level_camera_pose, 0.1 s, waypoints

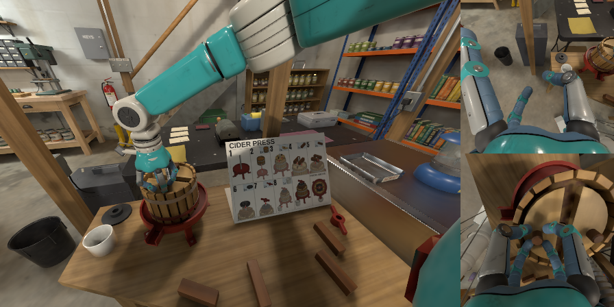R -198 300 339, -1 100 5, 81 -2 58, 28, tips 0 -20 122, 21 0 123, 0 21 123, -19 0 123. L -536 100 17, -22 59 78, 57 -57 59, 27, tips 0 20 123, 96 0 109, 0 -21 123, -96 0 109. Base. Head -36 30. Camera 1230, 0 50 87, 100 0 0
R451575335499600505581498558028t500500500i500500500m500500500r500500500 L366525254478559578557443559027t500500500i500500500m500500500r500500500 B500500500 E500500

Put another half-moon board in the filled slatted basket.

R451571335499600505581498559029t500499500i499500500r493500501 L366525254478558578558443559027t500499500 E501500
